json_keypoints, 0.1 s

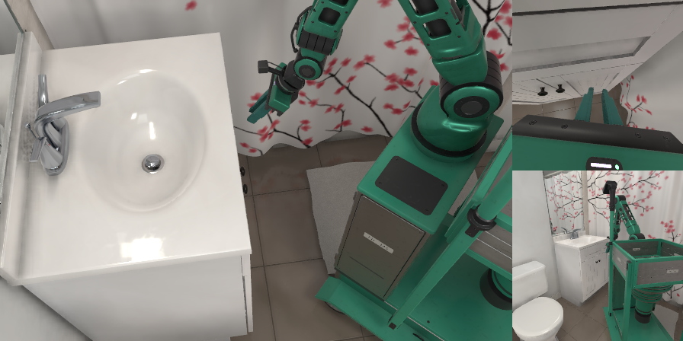R 713 134 707, 45 23 -86, 45 -89 0, 21. Camera 191 806 1821, 31 -41 -86, -80 -60 0
{"arm": {"points": [658.8, 106.5, 810.8, 703.4, 152.0, 707.2, 721.7, 115.8, 707.0]}}

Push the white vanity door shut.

{"arm": {"points": [651.1, 84.4, 851.8, 683.5, 146.6, 746.4, 719.7, 74.7, 745.9]}}
